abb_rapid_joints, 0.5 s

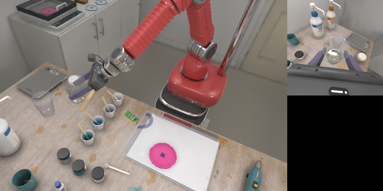R joints 24 23 102 -71 30 -86, 616 -407 190, 36 -67 -64, -88 -47 0, 76. Camera 1065 101 843, -64 -26 -73, -44 89 7
MoveAbsJ [24.2,23.4,102.5,-70.7,29.6,-85.5], vmax, fine, tool0;
g_MoveTo 76.3;

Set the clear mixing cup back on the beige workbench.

MoveAbsJ [34.6,28.2,95.6,-67.1,25.8,-93.6], vmax, fine, tool0;
g_MoveTo 72.7;
